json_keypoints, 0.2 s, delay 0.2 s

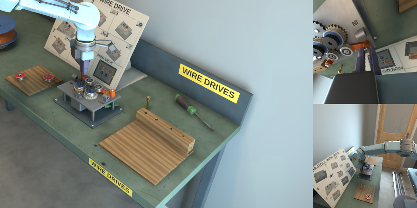R 678 132 89, -1 -1 -100, 28 96 -1, 10. Base. Camera -2 -619 707, 68 44 -59, 62 -77 14
{"arm": {"points": [680.0, 132.8, 208.6, 674.1, 117.7, 88.8, 682.5, 146.0, 88.4]}, "base": [0.0, 0.0, 0.000]}

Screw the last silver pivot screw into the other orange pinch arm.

{"arm": {"points": [679.9, 132.7, 208.6, 675.4, 122.2, 88.7, 681.1, 141.4, 88.5]}}
